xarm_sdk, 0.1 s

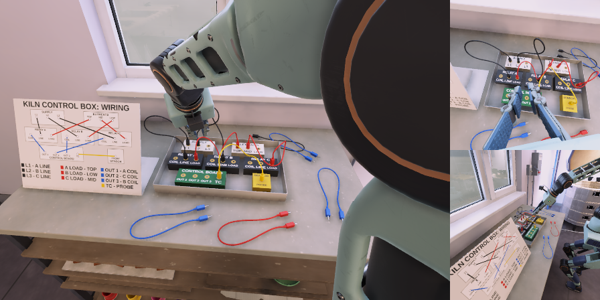R 518 260 230, 55 4 -83, 32 -93 17, 17. Base. Camera 5 142 588, 77 6 -63, 8 -100 0
arm.set_servo_cartesian([517.8, 260.0, 229.6, 168.3, -31.9, 25.5])
arm.set_gripper_position(104)
base.move(0.0, 0.0, 0.0)

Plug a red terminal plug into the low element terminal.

arm.set_servo_cartesian([500.3, 229.4, 253.6, 157.9, -22.6, 38.8])
base.move(-0.1, 0.2, 0.0)
